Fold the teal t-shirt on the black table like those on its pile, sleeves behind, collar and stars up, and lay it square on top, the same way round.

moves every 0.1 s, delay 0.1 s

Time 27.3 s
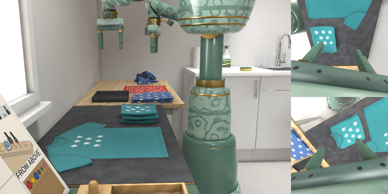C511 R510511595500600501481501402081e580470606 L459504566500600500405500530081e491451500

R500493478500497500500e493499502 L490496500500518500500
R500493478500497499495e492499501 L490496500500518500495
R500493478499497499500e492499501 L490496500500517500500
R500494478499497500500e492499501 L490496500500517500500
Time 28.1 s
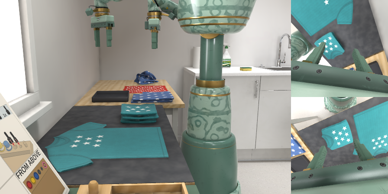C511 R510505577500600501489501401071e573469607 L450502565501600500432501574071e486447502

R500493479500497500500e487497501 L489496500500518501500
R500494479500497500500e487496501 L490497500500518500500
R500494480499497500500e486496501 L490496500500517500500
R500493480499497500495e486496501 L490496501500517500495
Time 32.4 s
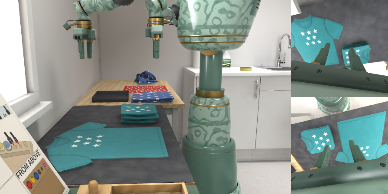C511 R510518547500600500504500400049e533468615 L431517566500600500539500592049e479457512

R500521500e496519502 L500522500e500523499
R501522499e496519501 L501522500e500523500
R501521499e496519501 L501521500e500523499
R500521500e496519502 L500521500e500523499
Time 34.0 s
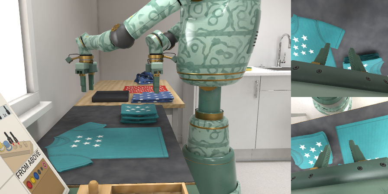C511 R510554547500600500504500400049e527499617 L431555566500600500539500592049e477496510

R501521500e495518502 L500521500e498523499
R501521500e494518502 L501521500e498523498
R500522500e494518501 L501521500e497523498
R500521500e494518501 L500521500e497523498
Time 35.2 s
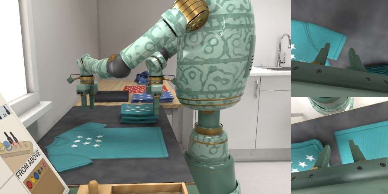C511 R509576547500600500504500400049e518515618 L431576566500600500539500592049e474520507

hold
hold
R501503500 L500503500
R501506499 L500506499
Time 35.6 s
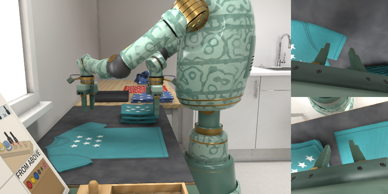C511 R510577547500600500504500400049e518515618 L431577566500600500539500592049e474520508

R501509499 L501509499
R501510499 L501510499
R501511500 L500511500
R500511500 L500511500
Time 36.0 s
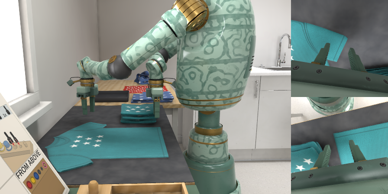C511 R510580547500600500504500400049e519517618 L431580566500600500539500592049e475521508

R501512499 L500512500
R501512499 L500512499
R501512499500501500500 L500512499
R501511499 L501512499
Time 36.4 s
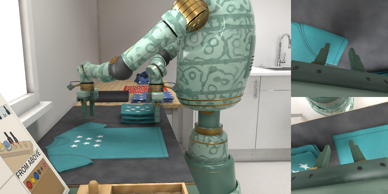C511 R510585547500600500504500400049e521520617 L431585566500600500539500592049e476522509

R501511499 L501511500
R501510499 L500510500
R501509499 L500508500
R501507500 L500507499
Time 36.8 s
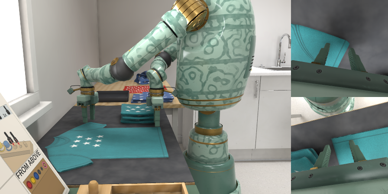C511 R510590546500600500503500400049e523522616 L431590566500600500539500592049e477523511

hold
R500501500 L501501500
hold
hold
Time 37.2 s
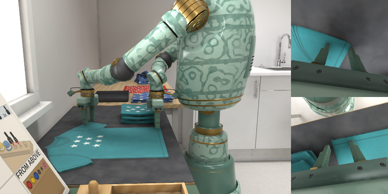C511 R510591546500600500504500400049e523523616 L431591565500600500539500592049e477523511

R500502500 L500502500
R500503500 L500503500500500501500
R500504500499499500500 L500504500
R500503500 L500503500
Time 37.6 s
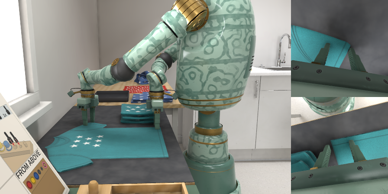C511 R510592546500600500504500400049e523523616 L431592565500600500539500592049e477523511

R500502500 L500502500
hold
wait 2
R500501500 L500503500
R500502500 L501504499
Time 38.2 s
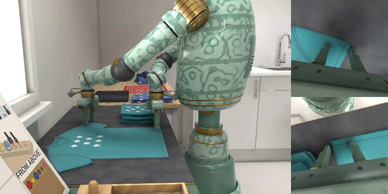C511 R510593546500600499504499400049e524524616 L431593566499600500539500592049e477523511

R500502500501501500500 L501505499
R499502501 L501506499500500499500
L501507499
hold
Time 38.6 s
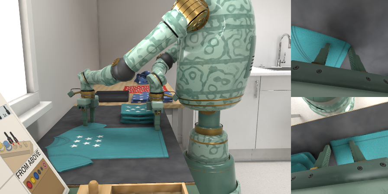C511 R510594546500600500504500400049e524524615 L431593566500600501539499592049e477523512

hold
R499502500 L501505499
R499503500 L501503499
hold
hold
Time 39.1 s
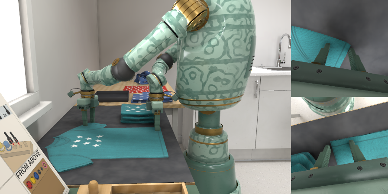C511 R510594546500600500504500400049e524524615 L431593566500600501539500592049e477523511

R500502501501500500496 L501502499500499500496
R500502501501500500491 L501502499499500500490
L500502499499500500500
hold
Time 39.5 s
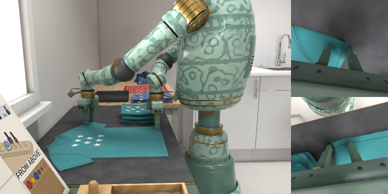C511 R510594546500600500504500400040e524524615 L431593566500600500539500592039e477523511

hold
R499503501500500500495 L500502499500500500496
hold
hold
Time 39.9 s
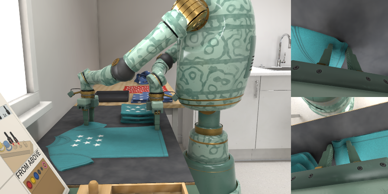C511 R510594546501600499504499400035e524524616 L431593566500600500539500592035e477523511

hold
R500502501501500501495 L500502499500500499495
hold
hold
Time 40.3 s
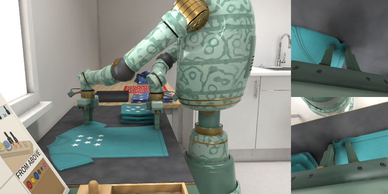C511 R510594546500600499504499400030e524524616 L431593566500600501539499592030e477523511

hold
R500503501501500500495 L501502499499500500495
hold
hold
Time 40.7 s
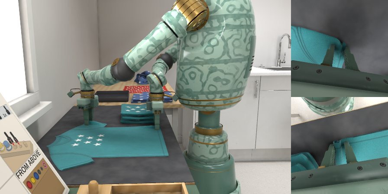C511 R510594546500600499504499400025e524524615 L431593566500600500539500592025e477523512

hold
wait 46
R500503502501500500495 L500502499500499500495
hold
L500502499500500500500
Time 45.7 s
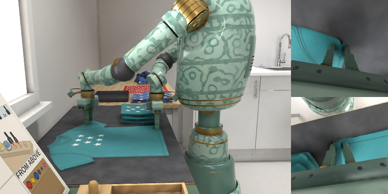C511 R510594546500600500504500400021e524524615 L431593565500600500538500592020e477523511

hold
hold
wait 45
R499503501501500500495 L501502500500500500495
hold
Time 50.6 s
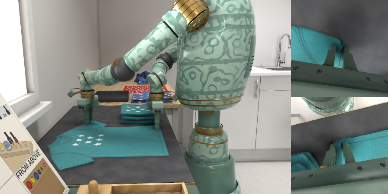C511 R510594546500600500504500400016e524524615 L431593566500600500539500592016e477523511

hold
R500503502501500500497
hold
hold
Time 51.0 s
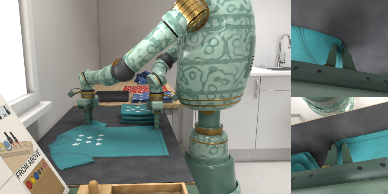C511 R510594546500600500504500400013e524524615 L431593566500600500539500592015e477523511

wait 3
R500503502500500500503
hold
R500503501501500500497
hold
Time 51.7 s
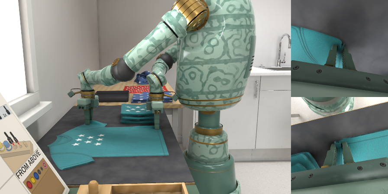C511 R510594546500600500504500400014e524524615 L431593566500600500539500592015e477523511

hold
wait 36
R500503502500500500497 L500501499500500499495
hold
R500503501501501500497
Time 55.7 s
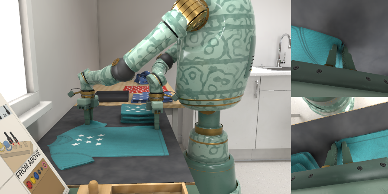C511 R510594546500600499504499400011e524524616 L431593565500600500539500592010e477523511

hold
R500503501501500500504
hold
hold
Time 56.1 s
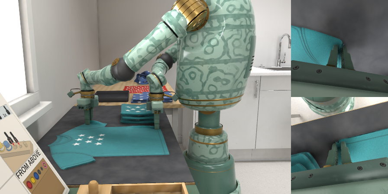C511 R510594546500600500504500400011e524524615 L431593565500600500539500592011e477523511

R500503501500500500497
R500503501500500500495
R500503501500500500505
R500503501501500500506
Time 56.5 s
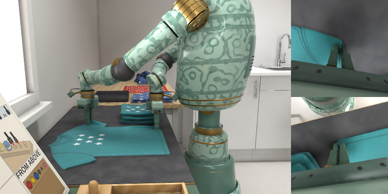C511 R510594546500600500504500400004e524524615 L431593565500600500539500592011e477523511

hold
hold
hold
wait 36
R500503501500500500497 L500502500500500500497
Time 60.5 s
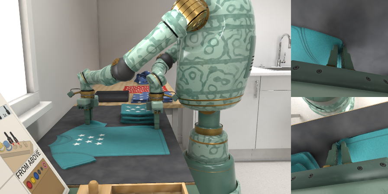C511 R510594546500600500504500400010e524524615 L431593565500600500539500592011e477523511

hold
hold
hold
R500503501501500500495 L501501500500499500495
hold
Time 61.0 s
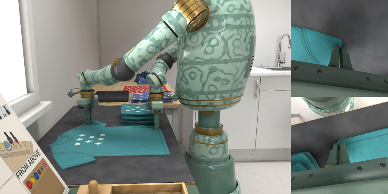C511 R510594546500600500504500400004e524524615 L431593565500600500539500592004e477523512

L500502500500500500500
hold
hold
R498498501 L500497499
R496494501500499500500 L500493499500499500500
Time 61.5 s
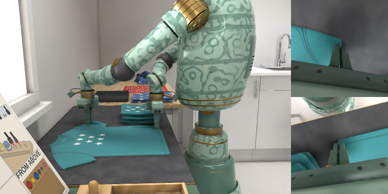C511 R510594546500600500504500400004e524524615 L431592566500600500539500592004e477523511

R495489500500498500500 L499488498
R495486499500498500500 L500486498500498500500
R495484499500498500500 L500484498
R494482499500497500500 L499483497
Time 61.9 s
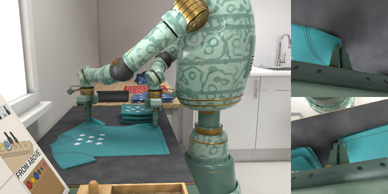C511 R508588546500600500507500400004e522521616 L431587565500600500537500593004e476523509

R493481499500497500500 L498480497500498500500
R493479499500497500500 L498479496
R493477499500497500500 L499477495499498500500
R492475499500497500500 L499475495499498500500
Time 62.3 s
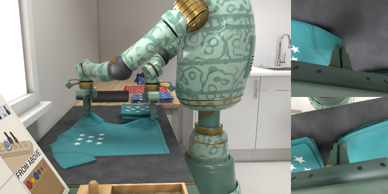C511 R505581546500600500510500401004e518516616 L430579563500600501535500594004e474521505

R491473500500495500500 L497472493500496500500
R490471499500493500500 L497469491501495501500
R489468499500492500500 L496466488501494501500
R488465499501493500500 L496463485501493502500
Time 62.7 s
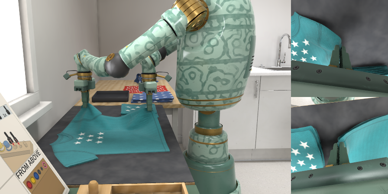C511 R501569545500600500518500402004e514508616 L429567560498600501529500596004e472517500

R488463499500492500500 L495460482501492502500
R488461499500492500500e491478498 L496458480501493501500
R488460500500492500500 L495456478501493501500
R488459500500491500500 L495455478501492502500
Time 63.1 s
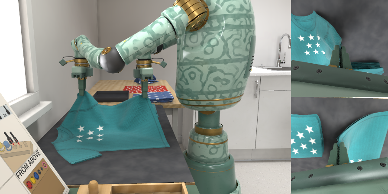C511 R495553545500600500529500404004e509498616 L427551552495600503520498598004e468510490

R489459501500491500500 L496456478501492502500
R490459502501491501500 L497456478501492502500
R490459505502491502500e494472500 L498456479502491502500
R491459507503491503500e496473502 L499456479503489503500
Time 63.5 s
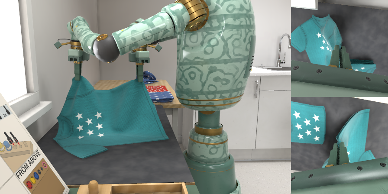C511 R491536546499600500541501409003e506486616 L425532543491600504509497600004e465498481

R491458510503491504500 L500455479504488503500
R490457512503490505500 L500454478504488503500
R490457514503490505500 L500454478504489503500
R489458516504490505500e501470508 L500455478504489504500
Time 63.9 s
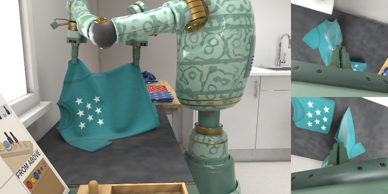C511 R486518550493600503553507415004e505472618 L425513534485599507492491599004e466486470

R489460518504491505500e502474509 L500458480503488504500
R490464519503491505500 L500461483503488503500
R491470520503490505500 L500466488504489503500
R491475521504490505500 L499471493504489504500
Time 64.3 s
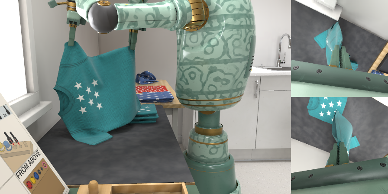C511 R481501558484598507564516425004e507463623 L425495526478597510475485596004e467476464

R491481522504492505500 L500477497505488504500
R492485523505492505500 L501480500506488503500
R493487524505492504500 L502482502506488502500
R493488526505493504500 L504483503506488502500
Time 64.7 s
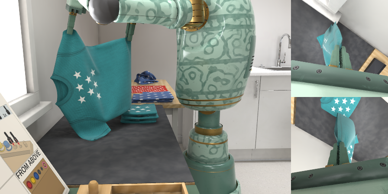C511 R478495567477597510571524433004e508459630 L425487525472595513462477590004e468472462

R493489527505493504500e506491520 L506484504506488502500
R493489528505493505500 L507485504507488502500
R494490529505493505500 L508486505506489502500
R494492529505494504500 L509488506506489502500
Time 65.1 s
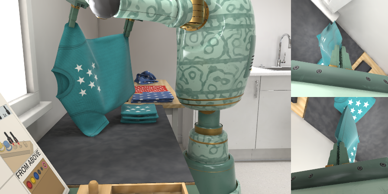C511 R475490578470594513575532443004e512457639 L427481526467593516449468580004e469468461

R495492530505494504500e510496521 L510489508506490502500
R495493529505494504500e511498523 L510490508506490502500
R495494529504494504500e511502522 L511491508505490502500
R496494529504494503500e510505521 L511492508505491501500
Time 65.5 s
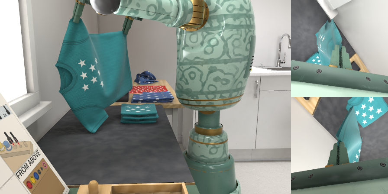C511 R473487590463591517578540452004e516456648 L431476530462590518439460568004e470465461

R496495528504495503500e509509519 L511494509505492501500
R496497527504495503500e509510518 L511495510505492501500
R496498525503495503500e511505518 L510496510504492502500
R497498525503496503500e513502519 L510497510504493502500
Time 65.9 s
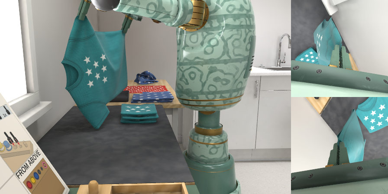C511 R471485602458589518580546460004e520460656 L435474533458588519432455558004e469463462

R498498523503496503500e511505516 L509497509504493501500
R498498520503496502500e509509514 L508498508503494501500
R499499512 L505499505
L502499502501499500500
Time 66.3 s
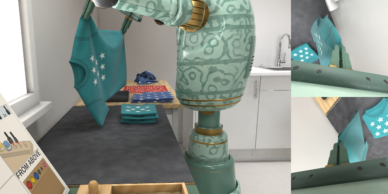C511 R470485611454587519580550466004e524462662 L439473537454587519428451549004e469461463

R500500500501500501500
R500499499
hold
hold
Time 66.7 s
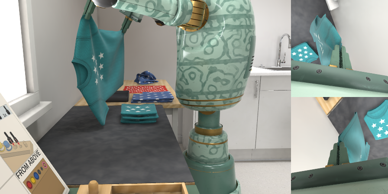C511 R469485611454586520580550467004e524462662 L439473537454587520428451549004e469461463

R501500500
hold
L501499500
hold
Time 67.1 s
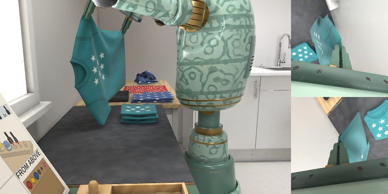C511 R469485611454586520580550467004e524462662 L439473537454587520428451549004e469461463

hold
hold
hold
hold
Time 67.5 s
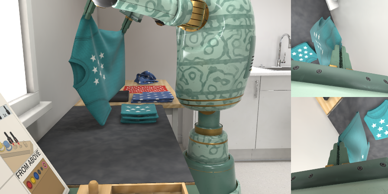C511 R469485612454586520580550466004e524462662 L439473537454587520428451549004e469461463

hold
hold
hold
hold
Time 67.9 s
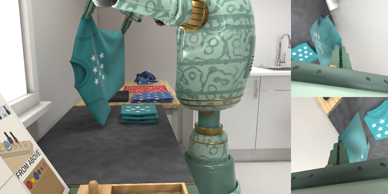C511 R469485612454586520580550466004e524462662 L439473537454587520428451549004e469461463

hold
B499501502
B495505512
B490510527
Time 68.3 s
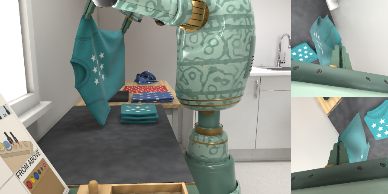C511 R469485611453586519580550467004e523462661 L439473537454587519428451549004e470461461

B483516544
B478520557
B474523566
B472525571
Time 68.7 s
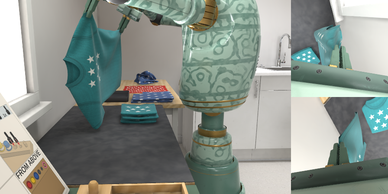C511 R467485587451586513584550478004e512462642 L447473510452587513422451538004e490461437

B471526573
B472525570
B475522563
B479519553
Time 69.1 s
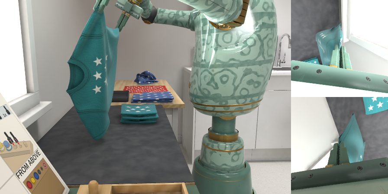C511 R469485551450586503586550495004e502462614 L465473471450587503416451522004e522461409

L500499503499499500500 B485514539
B492508522
hold
hold
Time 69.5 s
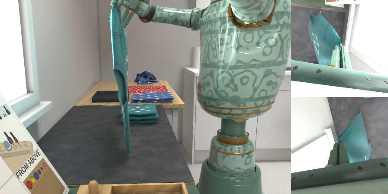C511 R473485534449586498586551504004e500462604 L477473454450587498414451513004e536461401

hold
hold
hold
hold
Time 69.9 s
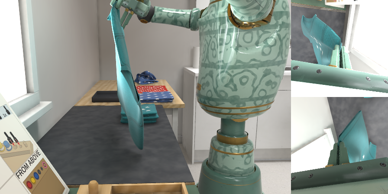C511 R473485535450586498586550504004e500462604 L477473455450587497414451513004e535461401

hold
hold
hold
hold
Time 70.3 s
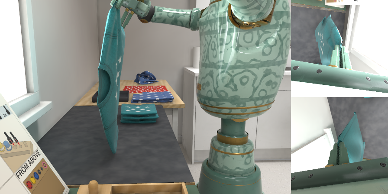C511 R473485535450586498586550504004e500462604 L477473455450587497414451513004e535461401

hold
hold
hold
hold
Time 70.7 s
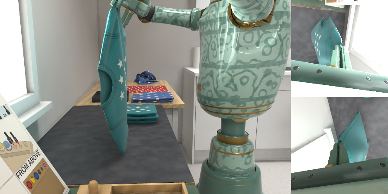C511 R473485535450586498586550504004e500462604 L477473455450587497414451513004e535461401

hold
hold
hold
hold
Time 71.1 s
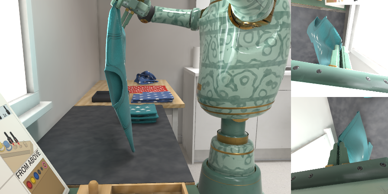C511 R473485535450586498586550504004e500462604 L477473455450587497414451513004e535461401

hold
hold
hold
hold
